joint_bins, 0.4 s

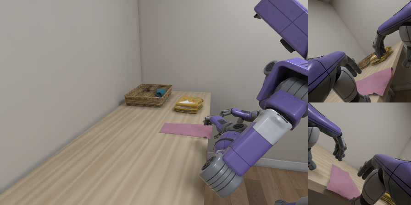R joints 120 32 -146 136 -32 -91 126, 446 -55 877, 63 23 -74, 70 26 67, 58, tips 15 10 125, 21 83 126, 4 83 126, -13 83 122. L joints 49 50 -65 137 -36 -56 76, 444 56 878, 63 -23 -75, -70 26 -67, 58, tips 15 -10 124, 21 -83 125, 4 -83 125, -13 -84 122. Torso joints 394. Base. Camera -121 862 1333, 75 -58 -30, -62 -79 -3

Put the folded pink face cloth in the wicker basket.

128 128 128 128 128 128 128 154 128 128 128 128 128 128 128 128 128 128 128 128 128 128 128 128 128 128 128 155 128 128 128 128 128 128 128 128 128 128 128 128 128 135 75 152
